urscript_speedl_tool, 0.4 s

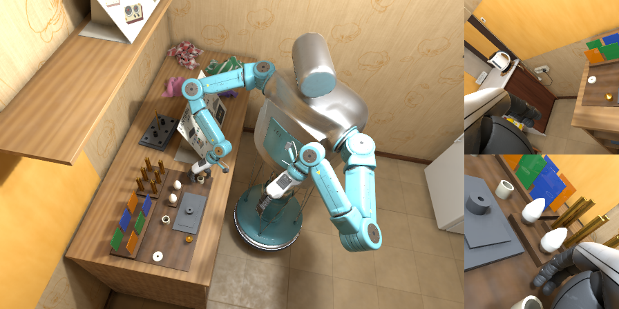R -74 1224 719, 0 100 0, -98 0 -22, 51, tips 15 13 124, 24 80 126, 6 79 125. L 193 884 444, 0 100 0, 77 0 64, 96, tips 15 12 123, 21 -106 124, 4 -106 125. Base. Camera 1271, 5 82 58, 100 -7 0

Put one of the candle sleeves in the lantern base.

speedl(in_tool([0.000, -0.001, 0.033, 0.00, 0.00, 0.00]), a=5) # right
rq_move(123) # right
set_thumb([0.000, 0.001, 0.000]) # right
set_index([0.000, -0.002, 0.000]) # right
set_middle([0.000, 0.001, 0.000]) # right
speedl(in_tool([0.000, 0.000, 0.000, 0.00, 0.00, 0.00]), a=5) # left
rq_move(0) # left
set_thumb([0.000, 0.000, 0.000]) # left
set_index([0.000, 0.000, 0.000]) # left
set_middle([0.000, 0.000, 0.000]) # left
set_base([0.000, 0.000, 0.000])
